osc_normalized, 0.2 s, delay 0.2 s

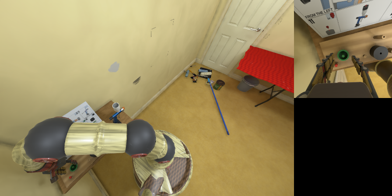R 475 425 80, 1 1 -100, -27 -96 -1, 63. Base. Camera 23 139 950, 37 -47 -80, -78 -62 1

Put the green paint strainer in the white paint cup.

[-0.005, -0.002, -0.031, -0.002, 0.002, 0.015, 0.63, 0.000, 0.000, 0.000]
